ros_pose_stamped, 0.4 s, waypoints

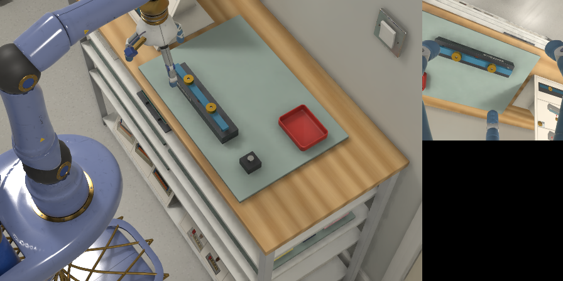R 400 7 1111, 0 0 -100, 24 97 0, 132, tips 0 -74 147, 64 37 147, -64 37 147. Base. Camera -114 -894 2412, 31 42 -85, 79 -62 -3
pose: {position: {x: 0.4004, y: 0.0068, z: 1.1113}, orientation: {x: -0.123, y: -0.992, z: 0.000, w: 0.001}}
gripper: {position: 0.1324}
thumb: {thumb_x: 0.0000, thumb_y: -0.0742, thumb_z: 0.1469}
index: {index_x: 0.0642, index_y: 0.0371, index_z: 0.1472}
middle: {middle_x: -0.0642, middle_y: 0.0371, middle_z: 0.1472}
base: {forward: 0.0000, left: 0.0000, turn_left: 0.000}

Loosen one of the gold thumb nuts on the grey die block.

pose: {position: {x: 0.4143, y: 0.0086, z: 1.0941}, orientation: {x: -0.396, y: -0.918, z: 0.000, w: 0.001}}
gripper: {position: 0.1053}
thumb: {thumb_x: 0.0000, thumb_y: -0.0629, thumb_z: 0.1470}
index: {index_x: 0.0502, index_y: 0.0292, index_z: 0.1470}
middle: {middle_x: -0.0502, middle_y: 0.0292, middle_z: 0.1470}
base: {forward: 0.0002, left: -0.0001, turn_left: 0.000}
